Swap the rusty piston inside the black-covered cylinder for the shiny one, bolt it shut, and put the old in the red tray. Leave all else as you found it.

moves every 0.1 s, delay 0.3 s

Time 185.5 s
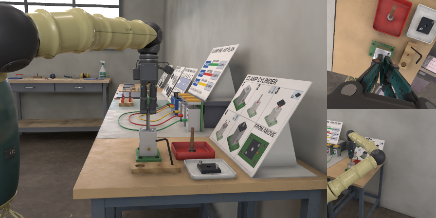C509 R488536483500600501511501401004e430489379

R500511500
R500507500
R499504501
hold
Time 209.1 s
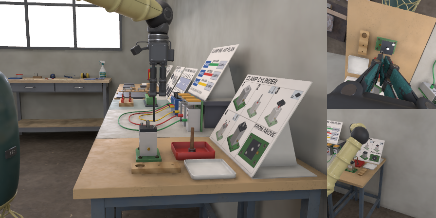C509 R496520480500600500465500594004e408452398

R495500503501442501500e516523484
R495501502500442501500e515523486
R496501501500443500500e514523487
R495500500501444500500e512522487
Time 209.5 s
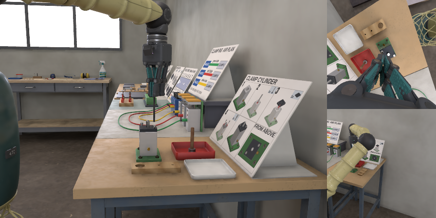C509 R494520482500600500406500534004e416462391

R495501499501445501500e512522488
R496501498500445501500e512522489
R497501497500445500500e511521490
R497501496500447500500
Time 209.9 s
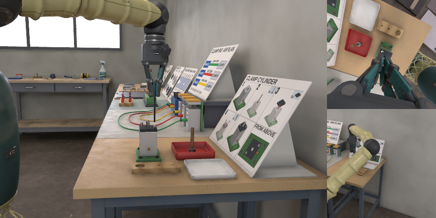C509 R492520482500600500408500461004e421472385

R498501496501447501500e510521492
R499501496501447501500e511522493
R500501495500448500500e510520494
R500500496500451500500e508518495
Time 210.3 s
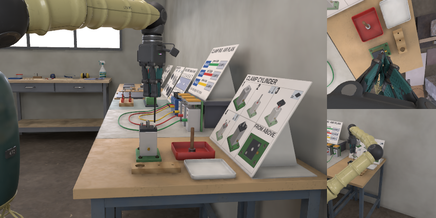C509 R491520480500600500465500406004e425481381

R501501497500457500500e508516497
R502501498500467500500
R501501498500479500500
R499502500500490500500
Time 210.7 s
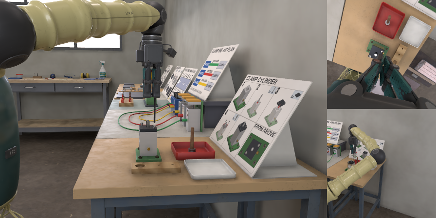C509 R491520478500600500539500408004e429489378

R499503501
R500504501
R500504500
R500504500
